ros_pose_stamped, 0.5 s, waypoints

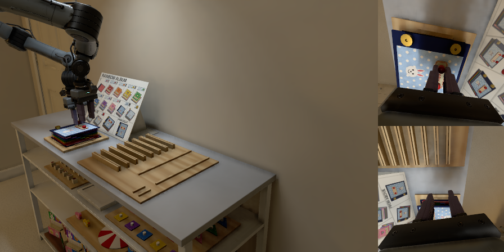R 389 -186 162, 0 0 -100, -98 -17 0, 36. L 436 11 84, 0 -5 -100, 100 -2 0, 17. Base. Camera -172 -1352 555, 67 66 -34, 70 -71 -1
right_pose: {position: {x: 0.3886, y: -0.1859, z: 0.1618}, orientation: {x: 0.766, y: -0.643, z: -0.002, w: 0.000}}
right_gripper: {position: 0.0359}
left_pose: {position: {x: 0.4363, y: 0.0110, z: 0.0844}, orientation: {x: 0.715, y: 0.699, z: -0.015, w: 0.017}}
left_gripper: {position: 0.0169}
base: {forward: 0.0000, left: 0.0000, turn_left: 0.000}

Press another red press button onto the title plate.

right_pose: {position: {x: 0.3886, y: -0.1859, z: 0.1619}, orientation: {x: 0.766, y: -0.643, z: -0.002, w: 0.000}}
left_pose: {position: {x: 0.4362, y: 0.0104, z: 0.0818}, orientation: {x: 0.715, y: 0.699, z: -0.015, w: 0.017}}
left_gripper: {position: 0.0121}
base: {forward: 0.0000, left: -0.0003, turn_left: 0.000}
